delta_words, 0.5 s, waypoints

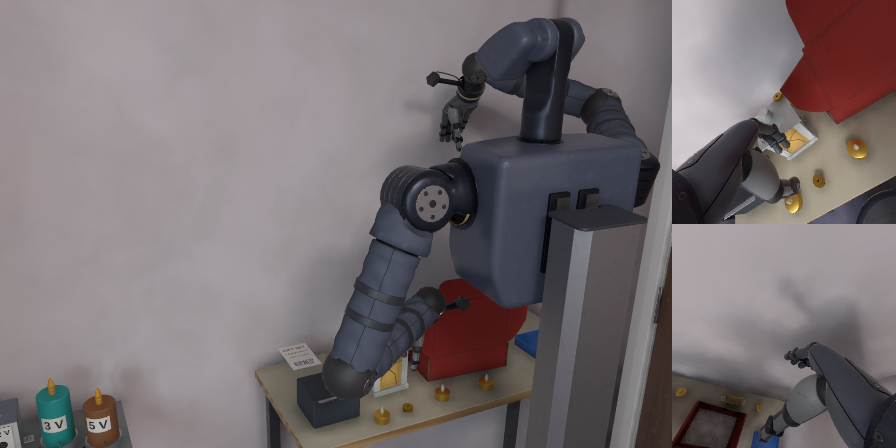R 297 343 1642, 0 100 0, -16 0 99, 96, tips 15 -12 123, 21 106 124, 4 106 125, -13 107 122, -28 104 102. L 172 807 1359, -1 100 0, 39 0 -92, 44, tips 15 -17 124, 24 -76 125, 6 -76 125, -10 -40 63, -22 -39 57. Camera 1721, 0 33 95, 100 0 0

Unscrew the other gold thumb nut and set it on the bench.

R right 0 L left 24 up 44 away 30 cw 56 open 1t500500500m500500500r500500503l501500502
